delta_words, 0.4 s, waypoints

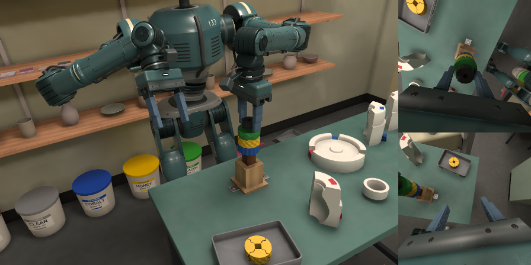R -93 326 634, 20 86 -47, -67 -22 -70, 74. L 102 376 689, -1 100 0, -49 0 87, 47. Base. Camera 580, -4 50 87, 100 8 0

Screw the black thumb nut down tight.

R right 0 L right 0 ccw 7 close 19 B500500500
